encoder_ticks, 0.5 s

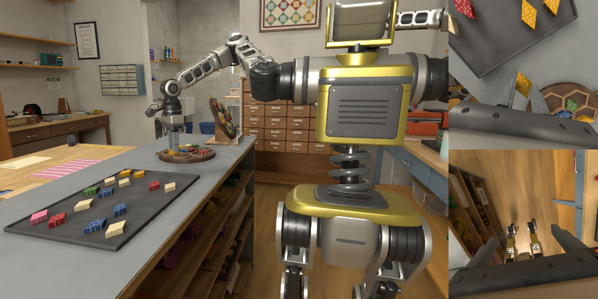R joints 128 28 -101 98 -56 94 -113, 394 -89 295, 0 0 -100, 0 -100 0, 110. L joints 117 24 100 115 75 61 3, 127 560 84, 0 0 -100, 69 72 0, 29. Torso joints 418. Base. Camera -755 106 313, 93 28 -24, 29 -96 -1
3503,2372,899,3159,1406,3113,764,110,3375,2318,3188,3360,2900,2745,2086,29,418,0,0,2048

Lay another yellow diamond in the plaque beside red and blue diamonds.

3503,2372,899,3159,1406,3113,763,110,3328,2246,3255,3172,2848,2791,2175,20,418,0,0,2048
